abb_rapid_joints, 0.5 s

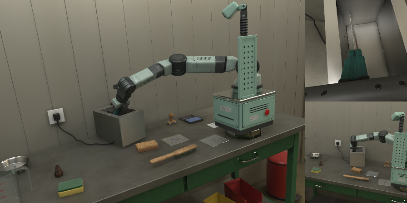R joints -48 83 68 55 -112 77 -90, 345 616 1076, 62 15 -77, 29 -95 6, 1. Camera -965 1005 1477, 87 -42 -25, -45 -89 -9
MoveAbsJ [-47.7,82.9,67.8,54.6,-111.6,76.6,-89.8], vmax, fine, tool0;
g_MoveTo 1.5;

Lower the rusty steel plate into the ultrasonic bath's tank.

MoveAbsJ [-47.8,83.2,67.4,54.3,-111.2,76.1,-89.7], vmax, fine, tool0;
g_MoveTo 12.5;
